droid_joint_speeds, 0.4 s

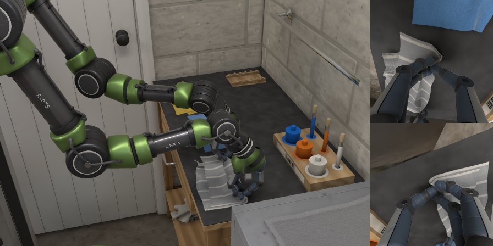R joints 0 14 84 -11 -60 -164, 617 -239 828, -2 0 -100, -97 25 1, 0, tips 0 3 142, 12 15 144, -12 -2 145. L joints -31 26 67 -24 -61 -139, 613 -51 828, -2 0 -100, 100 7 -2, 0, tips 0 8 141, 12 -3 146, -12 -5 144. Torso joints 658. Base. Camera 277 -1118 1649, 17 83 -53, 97 -22 -5

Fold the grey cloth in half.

[0.00, 0.07, -0.11, -0.01, 0.04, 0.01, 1.00, 0.000, 0.000, 0.000, 0.000, 0.000, 0.000, 0.000, 0.000, 0.000, 0.02, 0.07, -0.12, 0.00, 0.06, 0.00, 1.00, 0.000, 0.000, 0.000, 0.000, 0.000, 0.000, 0.000, 0.000, 0.000, 0.000, 0.000, 0.000, 0.000]
